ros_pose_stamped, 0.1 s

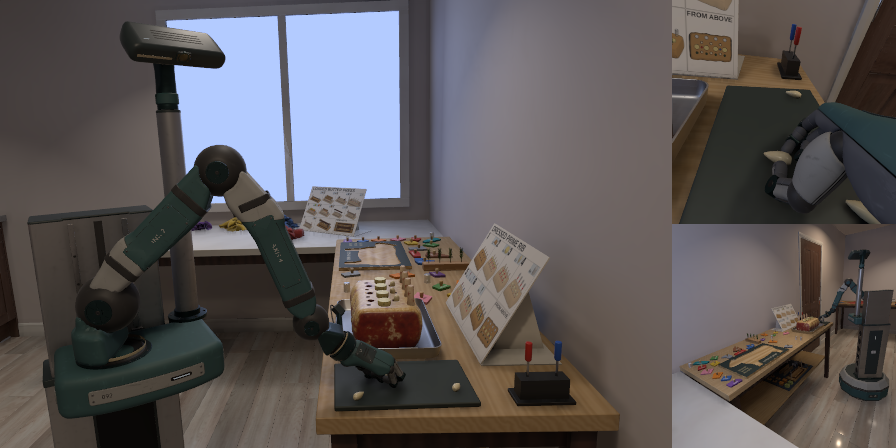R 256 521 8, -27 45 -85, 86 51 0, 4, tips 18 32 106, 18 59 107, 7 43 72. Base. Camera 1061 -60 559, -85 49 -19, 51 86 -3
pose: {position: {x: 0.2558, y: 0.5215, z: 0.0084}, orientation: {x: -0.474, y: -0.837, z: -0.133, w: 0.237}}
gripper: {position: 0.0037}
thumb: {thumb_x: 0.0180, thumb_y: 0.0324, thumb_z: 0.1059}
index: {index_x: 0.0184, index_y: 0.0590, index_z: 0.1073}
middle: {middle_x: 0.0066, middle_y: 0.0432, middle_z: 0.0725}
base: {forward: 0.0000, left: 0.0000, turn_left: 0.000}

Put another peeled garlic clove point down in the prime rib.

pose: {position: {x: 0.2557, y: 0.5209, z: 0.0072}, orientation: {x: -0.475, y: -0.837, z: -0.133, w: 0.236}}
gripper: {position: 0.0000}
thumb: {thumb_x: 0.0179, thumb_y: 0.0353, thumb_z: 0.1050}
index: {index_x: 0.0185, index_y: 0.0562, index_z: 0.1065}
middle: {middle_x: 0.0066, middle_y: 0.0432, middle_z: 0.0680}
